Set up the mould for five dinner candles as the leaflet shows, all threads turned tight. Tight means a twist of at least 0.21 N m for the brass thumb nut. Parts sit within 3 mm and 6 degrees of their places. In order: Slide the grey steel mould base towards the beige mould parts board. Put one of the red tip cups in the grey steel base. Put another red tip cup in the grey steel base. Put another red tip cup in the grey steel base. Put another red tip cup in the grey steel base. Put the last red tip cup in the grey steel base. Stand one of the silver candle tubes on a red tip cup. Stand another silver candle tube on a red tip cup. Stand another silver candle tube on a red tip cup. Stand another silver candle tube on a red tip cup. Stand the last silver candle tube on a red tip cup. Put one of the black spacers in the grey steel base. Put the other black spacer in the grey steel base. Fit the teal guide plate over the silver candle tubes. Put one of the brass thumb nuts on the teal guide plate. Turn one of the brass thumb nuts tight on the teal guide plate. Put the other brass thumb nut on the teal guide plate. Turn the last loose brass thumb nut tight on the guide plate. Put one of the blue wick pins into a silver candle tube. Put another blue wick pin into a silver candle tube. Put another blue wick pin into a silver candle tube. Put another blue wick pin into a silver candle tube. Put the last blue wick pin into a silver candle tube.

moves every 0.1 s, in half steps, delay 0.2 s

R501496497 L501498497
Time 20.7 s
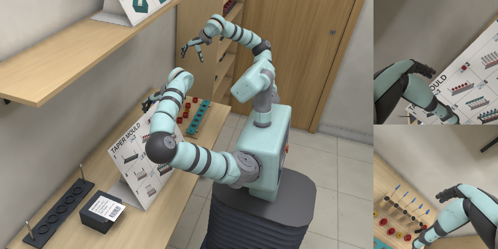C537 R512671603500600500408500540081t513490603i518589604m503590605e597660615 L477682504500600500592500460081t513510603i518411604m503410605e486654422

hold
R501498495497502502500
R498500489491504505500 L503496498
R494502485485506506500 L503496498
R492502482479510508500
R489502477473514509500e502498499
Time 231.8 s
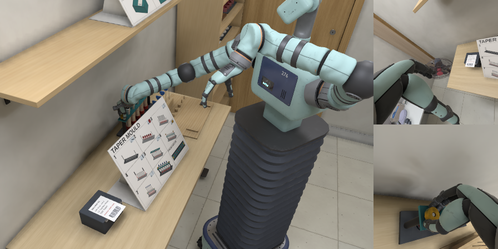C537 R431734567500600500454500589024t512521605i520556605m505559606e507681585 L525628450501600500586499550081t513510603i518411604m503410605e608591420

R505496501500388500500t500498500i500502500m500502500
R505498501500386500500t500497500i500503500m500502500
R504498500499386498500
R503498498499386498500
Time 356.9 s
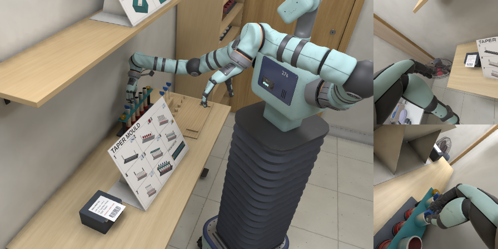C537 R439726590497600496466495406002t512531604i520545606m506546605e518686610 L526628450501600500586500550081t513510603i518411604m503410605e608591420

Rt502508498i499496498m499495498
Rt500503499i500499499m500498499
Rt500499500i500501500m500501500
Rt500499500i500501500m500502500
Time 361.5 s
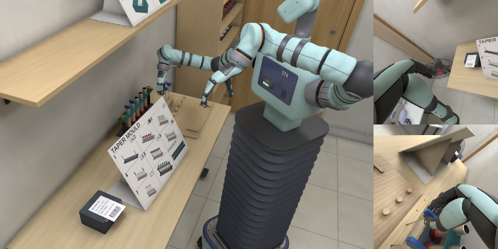C537 R476728615503600503468504405007t513528604i520547606m506548606e550693632 L526628451501600500586500550081t513510603i518411604m503410605e608591420

Rt500505500m500494500
Rt500503499i499498499m500499499
Rt501508497i499497498m499498498
R502494499t501512495i498496498m499497497
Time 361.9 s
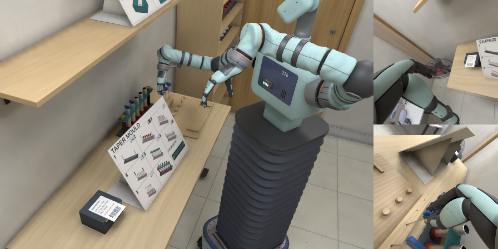C537 R476728615503600503468504405003t513528605i520543606m506545606e550693632 L526628450501600500586500550081t513510603i518411604m503410605e608591420

R503484498
R503474498i498494498m500495498
R502460499t501510497
R501450497
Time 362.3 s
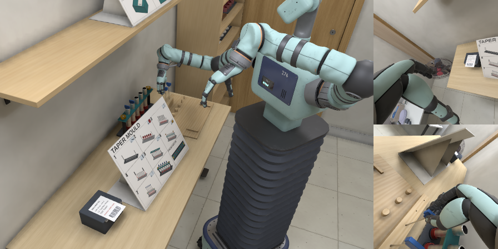C537 R476725615503600503468504405002t513531604i520544605m505545605e550692633 L525628451501600500586499550081t513510603i518411604m503410605e607591420

R502452496e494482513
R502458499
R502474499
hold
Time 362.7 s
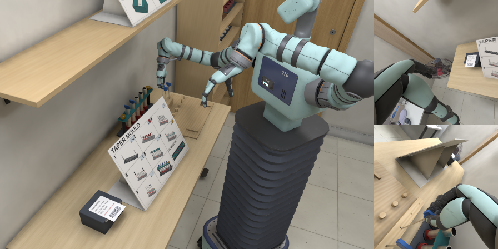C537 R476715615503600504468504405002t513530604i520544605m506545605e549688637 L526628450501600500586500550081t513510603i518411604m503410605e608591420

hold
R496478498498502501500
R487458494498506501500
R474444487497510502500
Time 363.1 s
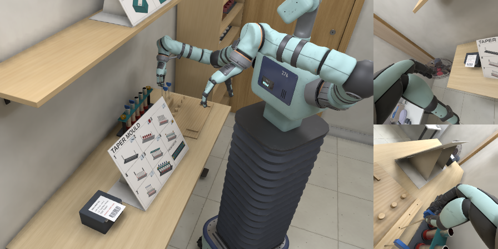C537 R475713614503600503467504406002t513530604i520544605m506545605e548686637 L526628451501600500586499550081t513510603i518411604m503410605e608591420

R464434482497514502500
R456432480498514504500e456472496
R447432478496510505500e448472486
R438438474496504505500
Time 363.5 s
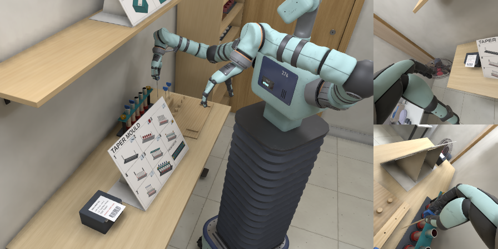C537 R467700611502600501459501409002t513530604i520544605m506545605e541680638 L526628451501600500586500550081t513510603i518411604m503410605e608591420

R434446471497498506500
R434464471497496506500
R438482474498494504500
R453498479
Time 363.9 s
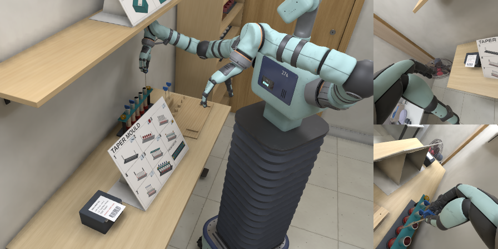C537 R452689605499600498459497409002t513530604i520544605m506545605e527672632 L525628450501600500586500550081t513510603i518411604m503410605e608591420

R469508486
R486506492499500503500
hold
hold
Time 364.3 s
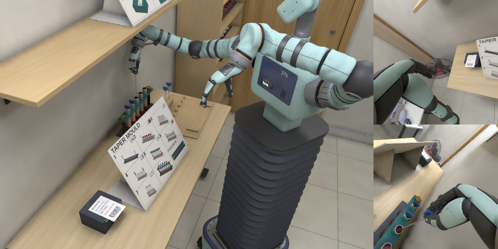C537 R443690601498600497460496408002t513530604i520544605m506545605e519670626 L525628450501600500586499550081t513510603i518411604m503410605e608591420

hold
R504510500501500502500
R504524500502502503500
R503536501e506528490
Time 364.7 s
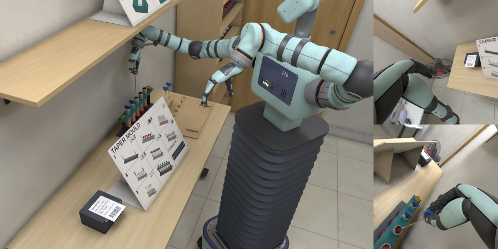C537 R444692602497600497460496408002t513530604i520544605m506545605e520671626 L526628451500600500586500550081t513510603i518411604m503410605e608591420

R502546499
R503558498
R504568500
R504570500
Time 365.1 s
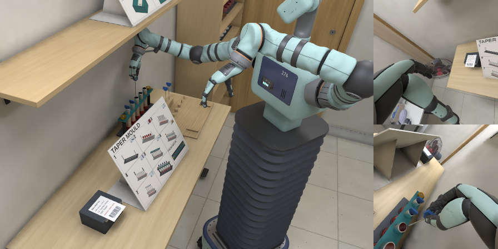C537 R443703602496600497460496409002t513530604i520544605m506545605e522678624 L526628450501600500586499550081t513510603i518411604m503410605e608591420

R503564498
R502554499
R502544499
R503532498
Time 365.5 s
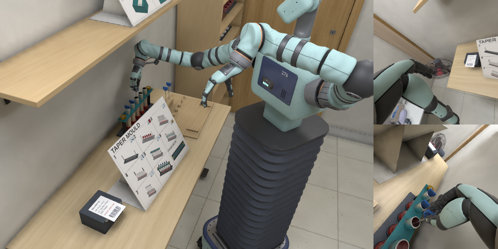C537 R443719602496600497460496409002t513530604i520544605m506545605e523684620 L526628451501600500586500550081t513510603i518411604m503410605e608591420

R503522498
R504516500
R503510501
R502508499
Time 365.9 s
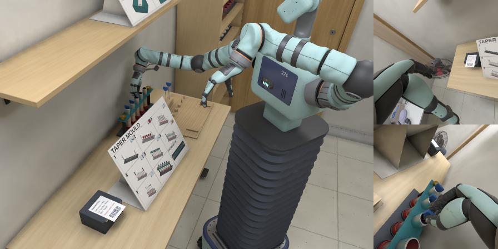C537 R443725602496600497460496409002t513530604i520544605m506545605e524686619 L526628450501600500586499550081t513510603i518411604m503410605e608591420

R503506498
hold
hold
hold
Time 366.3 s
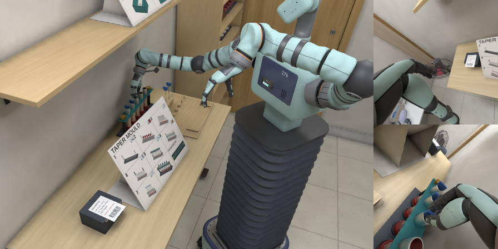C537 R443726602496600498460496409002t513530604i520544605m506545605e524686618 L526628450500600500586500550081t513510603i518411604m503410605e608591420

hold
Rt501505499i500497499m499497499
Rt501500500i500499500m500499500
Rt500499500i500501500m500501500
Rt500498500i500502500m500502500
Rt500497500i500502500m500503500
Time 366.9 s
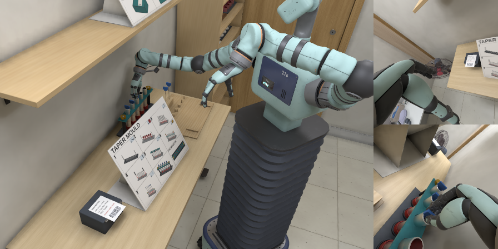C537 R443726601496600498460496409003t513529604i520545606m506546606e524686618 L526628450501600500586499550081t513510603i518411604m503410605e608591420

Rt500496500i500503500
Rt500492500i499509499m500507499
Rt500490500
Rt500494501i500506500
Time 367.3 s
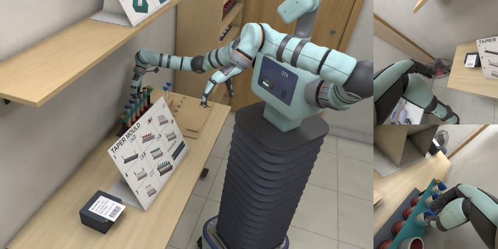C537 R443727602496600498460496409010t513527604i520549606m506549605e524686618 L526628450501600500586499550081t513510603i518411604m503410605e608591420

Rt500500501
R502486499t500501500i501503500m500503500
R502472499t500501500m500503501
R508464502i500502500
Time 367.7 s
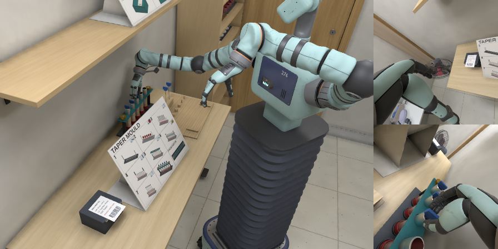C537 R443726602496600498460496409021t513522605i520555605m506555605e524686618 L526628451501600500586500550081t513510603i518411604m503410605e608591420

R518462508
R533464517500498500500
R552466530502496499500e536504534
R567468539501494497500
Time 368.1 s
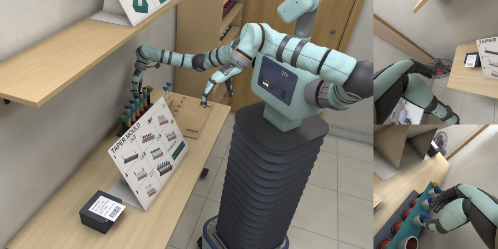C537 R447719604496600498460497408023t513522605i520557605m506557606e527685623 L525628450501600500586499550081t513510603i518411604m503410605e608591420

R578476547502492496500
R584490553504492495500
R583504555503492494500
R577516552503494494500
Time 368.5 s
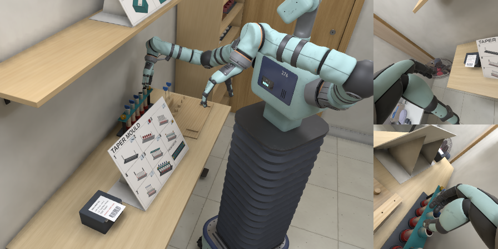C537 R463714614498600500465500406023t513522605i520557605m506557606e540685634 L526628451501600500586499550081t513510603i518411604m503410605e608591420

R570530547503498494500e557512518
R555534538504498495500
R537532527
R522522515
